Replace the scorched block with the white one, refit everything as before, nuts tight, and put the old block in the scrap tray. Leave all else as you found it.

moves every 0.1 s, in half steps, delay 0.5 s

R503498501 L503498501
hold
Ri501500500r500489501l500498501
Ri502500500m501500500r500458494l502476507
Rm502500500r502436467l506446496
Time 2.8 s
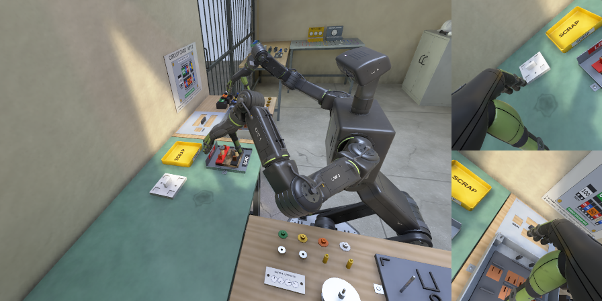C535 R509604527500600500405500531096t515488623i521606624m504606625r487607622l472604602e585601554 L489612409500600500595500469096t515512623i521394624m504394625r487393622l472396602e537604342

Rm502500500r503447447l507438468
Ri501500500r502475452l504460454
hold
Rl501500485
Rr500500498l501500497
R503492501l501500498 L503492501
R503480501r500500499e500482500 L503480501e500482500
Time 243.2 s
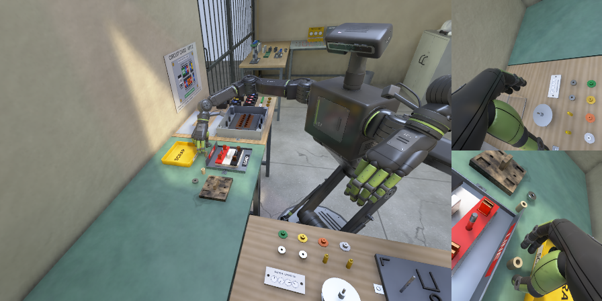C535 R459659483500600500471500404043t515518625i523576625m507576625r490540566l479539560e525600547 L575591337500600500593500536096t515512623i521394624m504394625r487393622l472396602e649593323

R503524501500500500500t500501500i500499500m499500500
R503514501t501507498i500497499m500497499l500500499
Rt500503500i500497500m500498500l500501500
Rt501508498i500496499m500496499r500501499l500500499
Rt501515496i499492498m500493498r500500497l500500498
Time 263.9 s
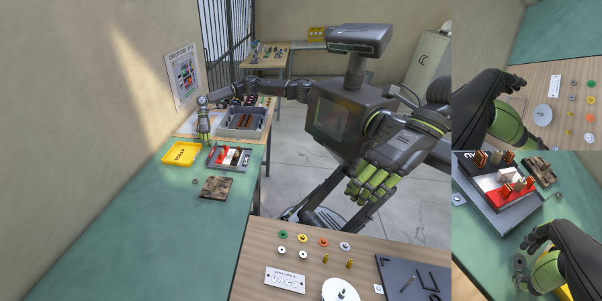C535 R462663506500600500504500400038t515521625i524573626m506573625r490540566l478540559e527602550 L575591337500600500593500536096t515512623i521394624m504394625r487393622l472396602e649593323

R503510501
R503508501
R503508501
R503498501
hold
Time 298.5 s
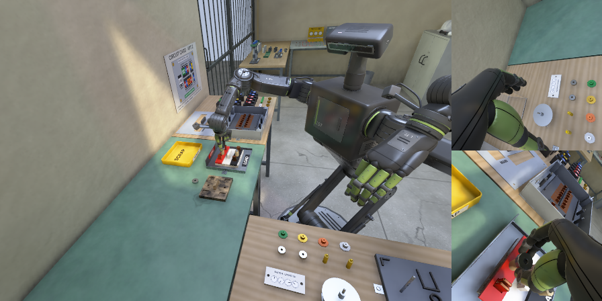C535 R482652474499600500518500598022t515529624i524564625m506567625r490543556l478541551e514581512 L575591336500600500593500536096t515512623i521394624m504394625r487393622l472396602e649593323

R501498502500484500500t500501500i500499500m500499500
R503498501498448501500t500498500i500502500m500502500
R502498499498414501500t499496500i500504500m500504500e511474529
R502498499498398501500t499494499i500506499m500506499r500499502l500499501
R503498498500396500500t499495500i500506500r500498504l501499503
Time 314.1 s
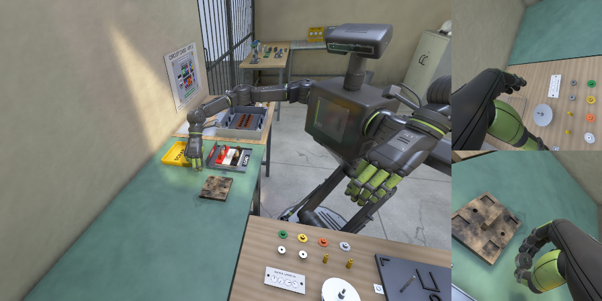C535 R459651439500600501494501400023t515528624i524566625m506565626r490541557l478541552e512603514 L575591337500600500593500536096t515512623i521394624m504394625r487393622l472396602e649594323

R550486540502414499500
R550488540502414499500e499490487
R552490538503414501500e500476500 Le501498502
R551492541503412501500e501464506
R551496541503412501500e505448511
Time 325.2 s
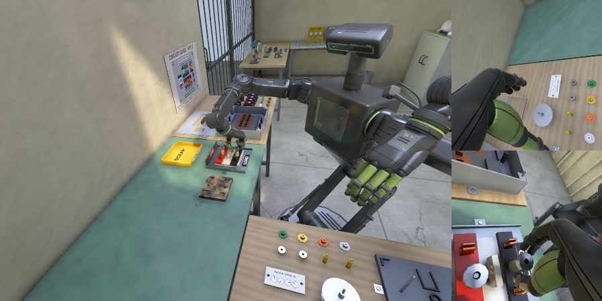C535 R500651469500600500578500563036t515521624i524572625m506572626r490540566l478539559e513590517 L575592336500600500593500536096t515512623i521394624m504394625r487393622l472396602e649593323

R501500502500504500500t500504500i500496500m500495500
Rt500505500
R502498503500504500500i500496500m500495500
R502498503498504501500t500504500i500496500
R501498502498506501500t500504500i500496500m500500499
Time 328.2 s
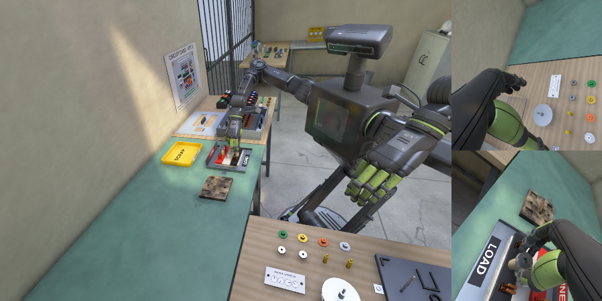C535 R501652470501600500458501409022t515530624i524566625m506568626r490542556l478542551e538584560 L575591336500600500593500536096t515512623i521394624m504394625r487393622l472396602e649594323

R502496499500598500500t500513496i498491497r499501499
R500496500500602500500e435478406
R500498500500602500500e441472393
R500498500500602500500
R501498502502602499500t500511497i499494499m500493498e462478401
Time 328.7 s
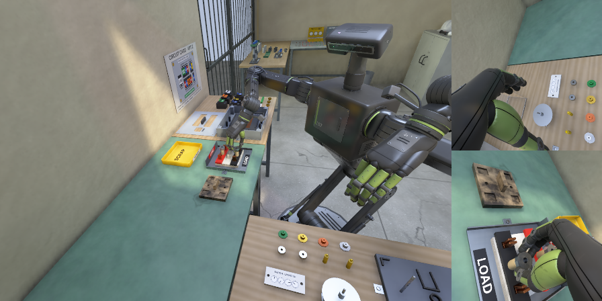C535 R501652469501600500409501458022t517530624i524566625m506567625r490542556l478542551e534591557 L575591337500600500593500536096t515512623i521394624m504394625r487393622l472396602e649594323

R501498502501602497500i499495499e476456404
R499498503502602499500i499494499e488448416
R500500504500602500500t500511497m500493497e495456428
R500500504500590500500t500513496e501462445
R500500504499550498500t500515496i499493498m500492497
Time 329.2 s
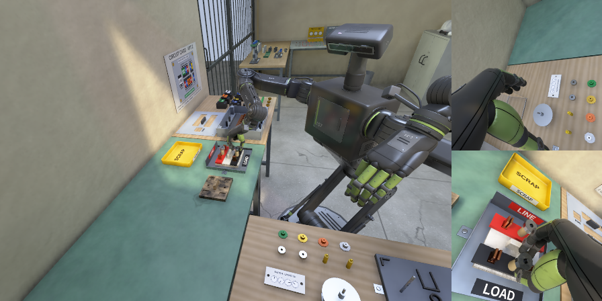C535 R501652469500600499414501551022t516529624i524565625m506566625r489543556l478542551e519587534 L575592336500600500593500536096t515512623i521394624m504394625r487393622l472396602e649594323

R502498503499514498500t500512497i499495499m500494498
Rt501510498i499496499
Rt501511497
R503500501500498500500t501508498i499497499m500496498
R503500501500494500500t500502500i500499500m500499500
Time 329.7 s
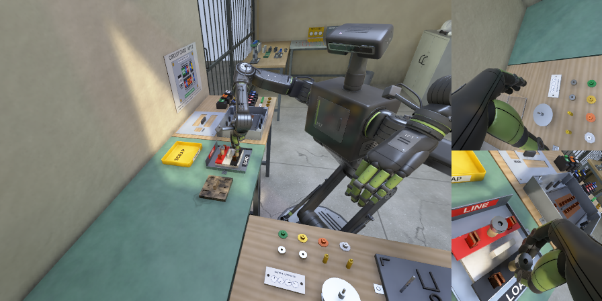C535 R500652469500600500485500599022t514528624i524565625m506566625r489543556l478542551e515576513 L575592336500600500593500536096t515512623i521394624m504394625r487393622l472396602e649594323

R502498503500478500500t500498500i500501500m500501500
R503498501498440501500t499496500i500503500m500503500e507484519
R503498501498408501500t500495500i500506500m500506500r500500501l500500501
R503496501498396501500t500495500i500506500m500506500r500498504l501498503
R504498502499396503500t500497500m500503500r500499504l501497504e522490566
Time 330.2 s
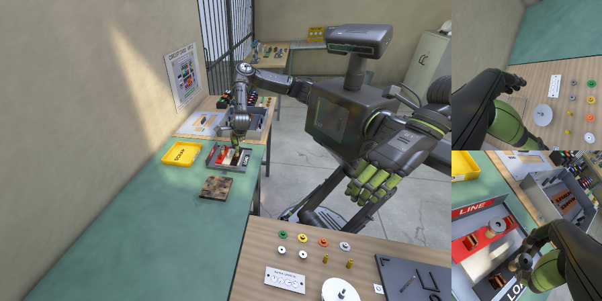C535 R500652469500600500486500599023t515528624i524565625m506566625r489543556l478542551e515575512 L575591337500600500593500536096t515512623i521394624m504394625r487393622l472396602e649594323

R504498502499396503500t500499500i500501500r500498507l500499503e525512586
R504496502501396502500m501499500l500500502
R502496503501396502500r500500504l500500502e542552617
R501496506501398502500r500500502
R500498507498404501500r500500502l501500502
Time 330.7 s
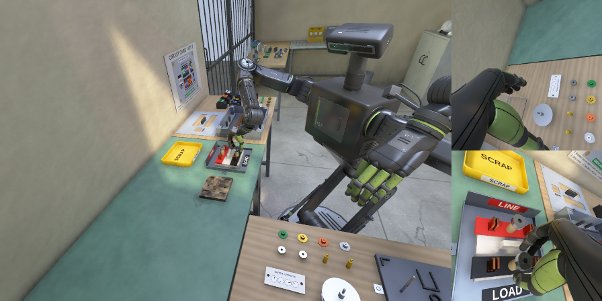C535 R501652469500600500425500566035t515522624i524572625m506573625r490542558l478541553e518573520 L575591336500600500593500536096t515512623i521394624m504394625r487393622l472396602e649593323

R500498504498408501500
R500498504500418500500l501500502
R499498506500428500500e531506530
R499500506500432500500
R498498504498434501500l500500501e510516513
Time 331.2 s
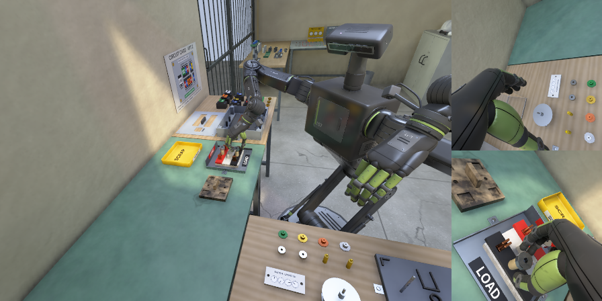C535 R501652469500600501402501483035t514522624i524572625m507572625r490541564l478540556e528581547 L575592337500600500593500536096t515512623i521394624m504394625r487393622l472396602e649594323

R498500504498436501500e501526506
R498500504501436502500l500499501e492530498
R499500503501430502500e482538490
R499498503500422500500e474534481
R499500503500414500500
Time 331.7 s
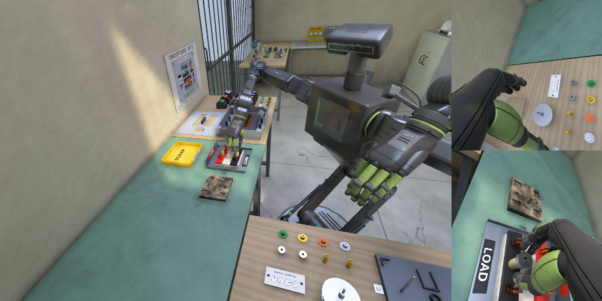C535 R502652470501600501446501416035t514522624i524572625m507572625r490540566l479540559e538586560 L575591337500600500593500536096t515512623i521394624m504394625r487393622l472396602e649594323

R499500503500404500500
R501500502500398500500
R500500500501396502500
R500500500501394502500e446502416
R500500500501394502500
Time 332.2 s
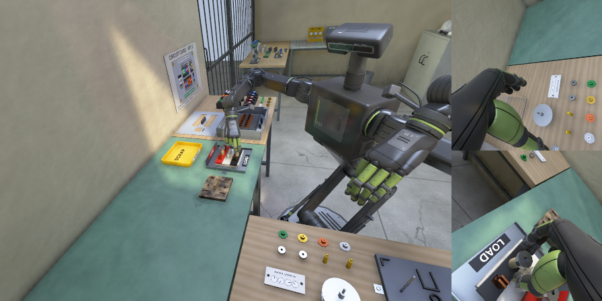C535 R501652470500600500511500401036t514522624i524572625m507572625r490540566l478539560e535594558 L575591337500600500593500536096t515512623i521394624m504394625r487393622l472396602e649593323

R500498500501396502500e461484414
R499500503503396501500
R498496501501394502500e476490428
R499498498501394502500e484470432
R500500500501394502500e490452438
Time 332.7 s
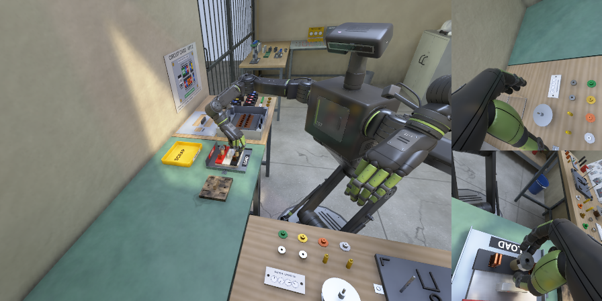C535 R501652470500600500583500445035t514522624i524572625m507572625r490540566l478539560e521596541 L575591337500600500593500536096t515512623i521394624m504394625r487393622l472396602e649593323

R502498499501396502500e496458451
R502496499500406500500e500458462
R501500502500444500500
hold
R500500504500498500500
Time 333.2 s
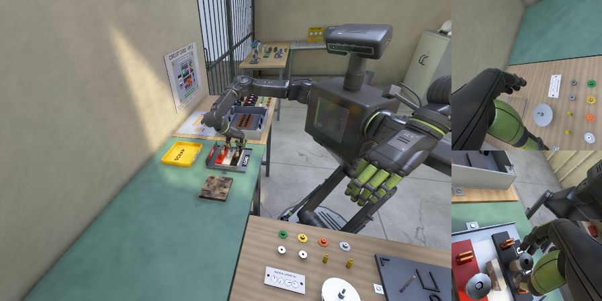C535 R500652470500600500587500549035t514522624i524572625m507572625r490540566l478539560e513592520 L575592337500600500593500536096t515512623i521394624m504394625r487393622l472396602e649594323

hold
Rt501505500i500495500m500495500
R503498501500502500500
R503498501500504500500i500495500m500495500
R501498502500504500500t500504500i500494500m500495500
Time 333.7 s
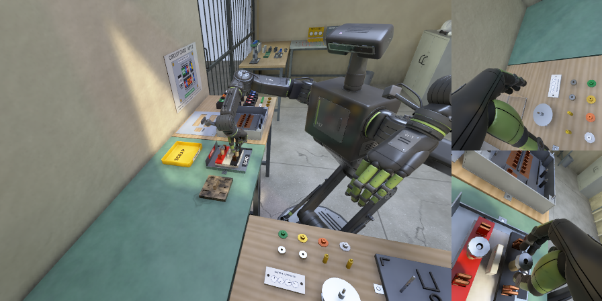C535 R500651469500600500548500588035t514522624i524572625m507572625r490540566l478539560e513584512 L575591336500600500593500536096t515512623i521394624m504394625r487393622l472396602e649594323

R499498503498504501500t500501500m500499500
R501500502498506501500i500499500
R501500502500510500500t501507498i499497499m499496498r500500499l501500499
R501498502500522500500t501513496i499495498m499493497r500500497l501500497e500498500
R502498503500538500500t501512497
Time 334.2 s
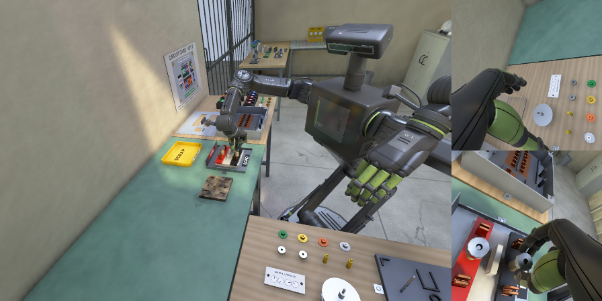C535 R500651469500600501550499587027t515526624i524567626m507568625r490540566l478539560e513584512 L575591336500600500593500536096t515512623i521394624m504394625r487393622l472396602e649594323

R503498505500566500500i499494498m500493498r500500497
R503498505499590498500r500500497l501501497e505512535
R501498506497600499500
R503498505500602500500r500500497e513504555
R503498505500602500500r500501497l500500498
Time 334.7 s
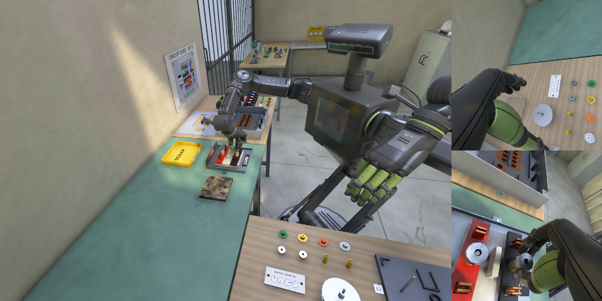C535 R500651469500600500561500579023t515528624i524565625m506567625r490540564l479539558e513584513 L575591336500600500593500536096t515512623i521394624m504394625r487393622l472396602e649594323

R502498503500602500500t501513497m500492498l500500498e525504574
R502498503498602501500t502515496i499494498m500491497r500501497l500500498
R503496505498602501500t502516495i498493498l500501498e543494584
R502496503498602501500t502515496m499490496r500501498
R502496503500602500500
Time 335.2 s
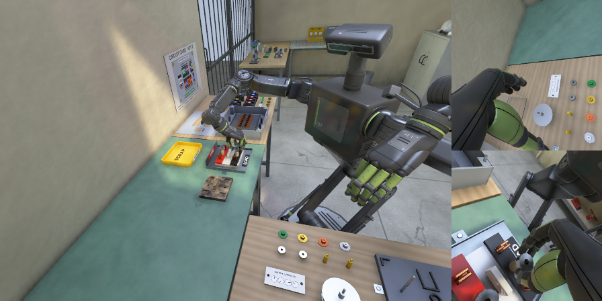C535 R501652470500600500600500504022t515528624i524564625m506567625r490540560l479540554e515586523 L575591337500600500593500536096t515512623i521394624m504394625r487393622l472396602e649594323

R500496504498602501500r500501499l500501499e553496571
R499496503498598501500
R501496502499584503500
R501496502499570503500e531486528
R499496503499564503500
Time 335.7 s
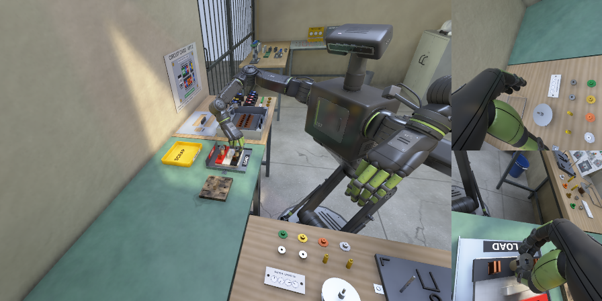C535 R501652470500600501559500419022t515529624i524564625m506567626r490542557l478541551e524587544 L575591337500600500593500536096t515512623i521394624m504394625r487393622l472396602e649594323

R501496502501562502500e517502516
R501496502501562502500e511520517
R499496503500562500500e502524508
R499496503501568502500t500513496i499491497m500488495r499501500e494526501
R499494503501574502500e483526487
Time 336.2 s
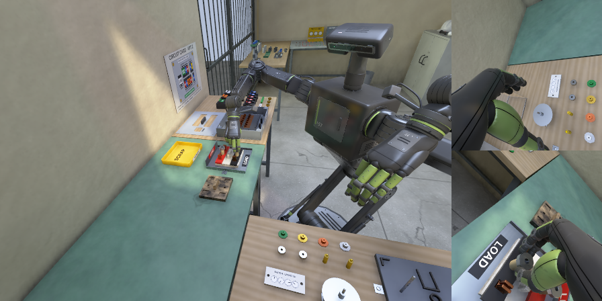C535 R502652470501600500482500402022t516530624i524565625m506568626r490542556l478541551e536585558 L575591337500600500593500536096t515512623i521394624m504394625r487393622l472396602e649593323

R499496503501580502500
R499496503501590502500
R499496503501600502500
R499496503501602502500
R499496503503602501500e439484397
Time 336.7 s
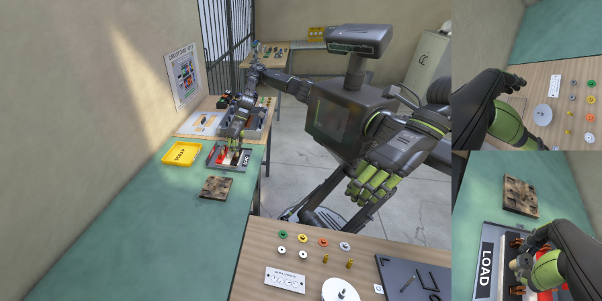C535 R502652469501600500428501430021t516530624i524565625m506568626r490543556l478541551e537589560 L575592336500600500593500536096t515512623i521394624m504394625r487393622l472396602e649594323

R499496503502602499500
R500498504502602499500t499512497i498493499m500490497e462480404
R502498503502602499500t499511497i498494499m500491497e476454407
R502498503502602499500t498510497m500492497e487448414
R503500505502602499500t499512497i499493498m500491497e494456426
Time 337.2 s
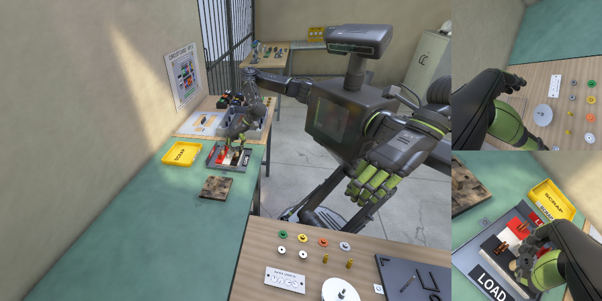C535 R501652469501600499400501503021t516530624i524564625m506567625r489543556l478541551e524588545 L575591336500600500593500536096t515512623i521394624m504394625r487393622l472396602e649594323

R503498505502592499500t499514496i499492498m500490496e498470447
R503498505501556497500
R505498504499518498500t499515496
hold
hold
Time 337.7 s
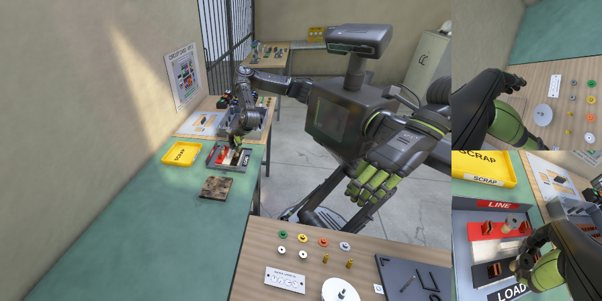C535 R500652469500600500455500589022t516529624i524565625m506567625r489543556l478541551e515580519 L575592336500600500593500536096t515512623i521394624m504394625r487393622l472396602e649594323

R502498503500500500500
hold
R504498502
hold
Rt499513496i499495498m500492497
R504498502500492500500t500505499i499498499m500497499
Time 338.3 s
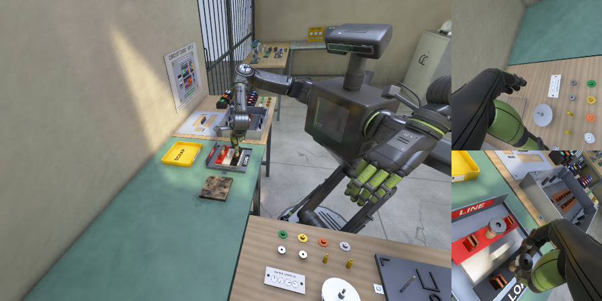C535 R500652469500600500488500599022t516528624i524564625m506566625r489543556l478541551e515577512 L575591337500600500593500536096t515512623i521394624m504394625r487393622l472396602e649594323

R506498501500482500500t500499500i500501500m500501500
R506498501499450498500t500497500i500503500m500503500
R504498500499414498500t499495500i500504500m500505500
R503498501498396501500t499494500i499507500m500506500r500500503l500499501e515484552
R503498501498394501500t499496500i499507500r500499504l501498505
R504498502499394503500i499504500m499500500r501496505l500499504e527494578
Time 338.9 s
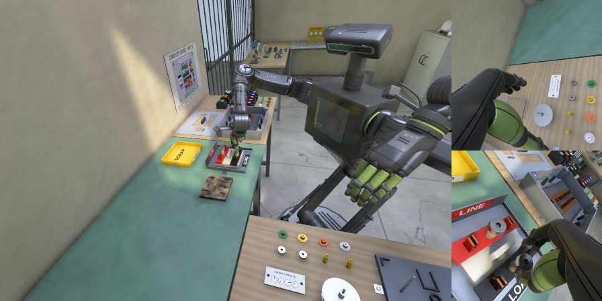C535 R500652469499600500487500599022t516528624i524564625m507567625r489543556l478541551e515577512 L575591336500600500593500536096t515512623i521394624m504394625r487393622l472396602e649594323

R504498502499394503500i500501500m500499500r500498506l501499506e533514595
R504496502500396500500i500498500r500500504e540538611
R503496505500398500500r500501503l501499504
R501498506499400503500i500499500r500500502l500500502
R501498506499406503500e558528582
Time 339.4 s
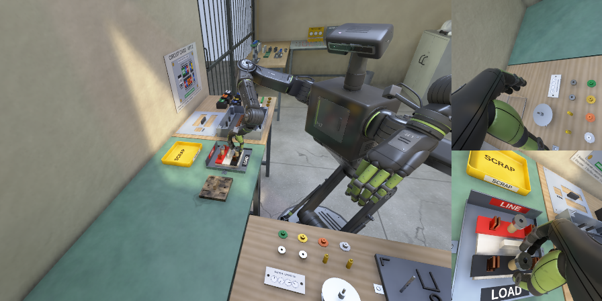C535 R501652469500600500429500571034t515523624i524571625m507573625r489543557l478541551e518574523 L575591336500600500593500536096t515512623i521394624m504394625r487393622l472396602e649593323

R500498504498416501500r500499501l500500501
R499498503500426500500r500500501
R499498503500430500500
R498498504500434500500
R496500505498436501500e503516505
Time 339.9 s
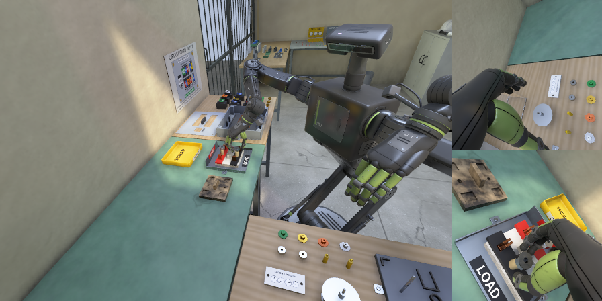C535 R502652469500600501405501470036t515521624i524572625m507572625r490541565l479539559e530582550 L575591337500600500593500536096t515512623i521394624m504394625r487393622l472396602e649594323

R498500504499436503500e496530500
R500500504501434502500e488534496
R500500504502426499500e477538486
R499498503500418500500
R501500502500410500500
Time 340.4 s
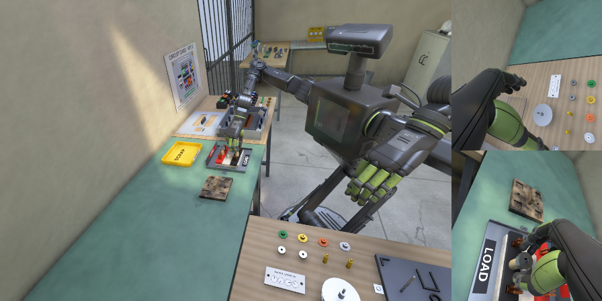C535 R502652470501600501448501415036t515521624i524572625m507572625r490540566l478539560e538585560 L575591337500600500593500536096t515512623i521394624m504394625r487393622l472396602e649594323

R500500500500400500500m500499500
R500500500500396500500
R498500501500394500500
R498500501501394502500e449500414
R500500500501396502500e459486415 Le500500500
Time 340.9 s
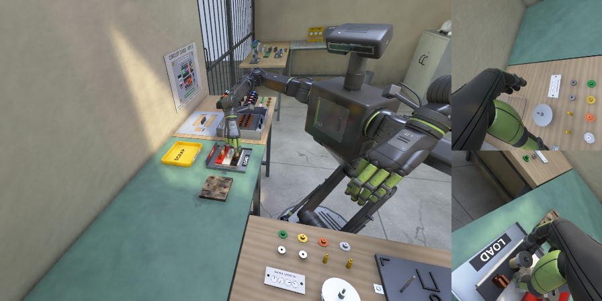C535 R501652470500600501513501401036t515521624i524572625m507573625r490540566l478539560e534594557 L575591337500600500593500536096t515512623i521394624m504394625r487393622l472396602e649594323

R500498500501394502500
R501500502501394502500e473490422
R500498500501396502500e480482430
R500498500501396502500e487470437
R501498497501394502500e495462449
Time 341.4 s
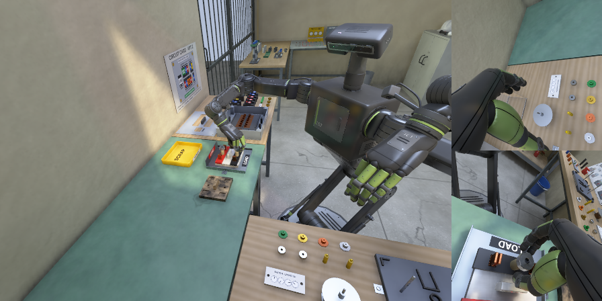C535 R501652470500600500589500455036t515521624i524572625m507572625r490540566l478539560e520596538 L575591337500600500593500536096t515512623i521394624m504394625r487393622l472396602e649593323

R500498500499396503500e498460459
R501498502500428500500
R501498502500470500500
hold
hold
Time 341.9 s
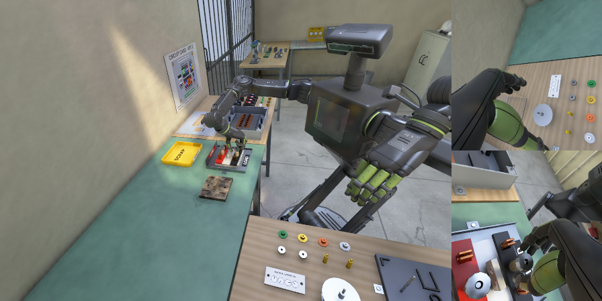C535 R500652470500600500586500551036t515521624i524572625m507572625r490540566l478539560e513591518 L575591336500600500593500536096t515512623i521394624m504394625r487393622l472396602e649594323

R501498502500502500500t500502500i500497500m500497500
R501498502500504500500t500505500i500495500m500495500
R501498502500504500500i500495500m500495500
R502498503500504500500t500505500i500495500m500495500
R501498502500506500500t500504500i500495500m500500499
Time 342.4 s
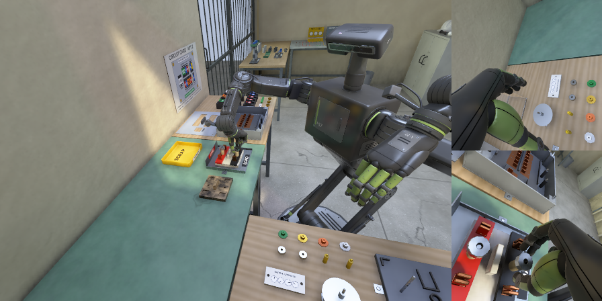C535 R500652469500600500548500588036t515521624i524572625m507572625r490540566l478539560e513585513 L575591337500600500593500536096t515512623i521394624m504394625r487393622l472396602e649594323

R501498502500510500500t500504500i500494500m500500499
R501500502500520500500t500502499i500498499m500496499
R500500504498536501500t501508498i499496498m499492498r500500498l501500498
R502500503498564501500t501512497i499494498m499491498r500500497e502506518
R500498504499590498500t502512497m499493498l501501497
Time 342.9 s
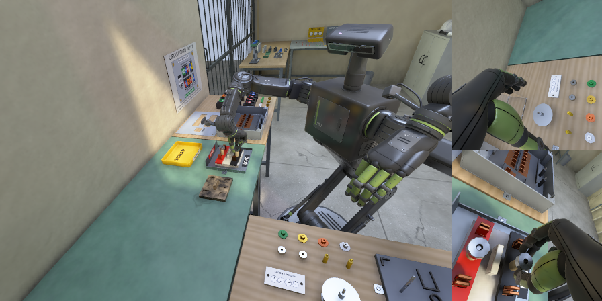C535 R500652469500600500550500586026t515526624i524567626m507568626r490540566l478539560e513585513 L575591336500600500593500536096t515512623i521394624m504394625r487393622l472396602e649594323

R501498506499600498500r500500497e507508542
R501498506500602500500m500493498r500500497l501500497
R503498505500602500500t502513496i499493498m500492497l500500498e519502566
R503498505498602501500t503515496i498492498m500491497r500500497l500500498
R501498506498602501500t503516496l500500498
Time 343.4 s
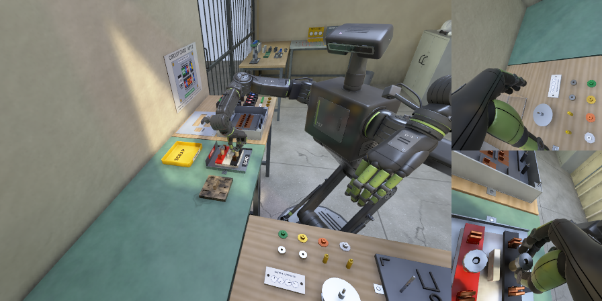C535 R500652469500600500569500573023t515527624i524565625m506567625r490540565l479539559e513587515 L575591336500600500593500536096t515512623i521394624m504394625r487393622l472396602e649594323

R501496506498602501500r500501497l500501498e540500584
R503496505498602501500i499491497l500501498
R503498505498602501500m500490496r500501498l500501498e550498577
R503496505498600501500
R502496503498598501500i498491497r500501498l500501499
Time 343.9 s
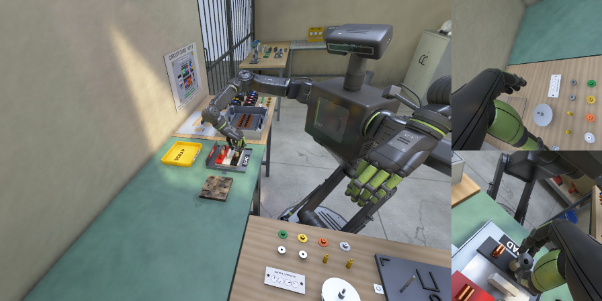C535 R501652470500600501597500477022t514528624i524564625m506566625r490540561l479540555e517589531 L575592336500600500593500536096t515512623i521394624m504394625r487393622l472396602e649594323

R502496503498588501500e546490547
R504496502498578501500
R504496502501570502500
R504496502501566502500e518502517
R504496502500566500500e509516511
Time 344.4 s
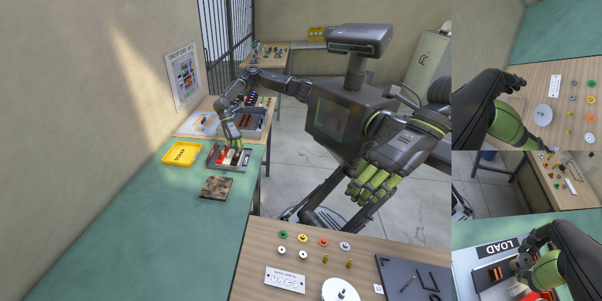C535 R501652470500600501544500410022t514529624i524565625m506567626r490541557l478541552e530589552 L575591336500600500593500536096t515512623i521394624m504394625r487393622l472396602e649593323

R504494502500566500500e500528504
R504496502501572502500
R503494501499578503500
R503494501499586503500
R502496499501594502500
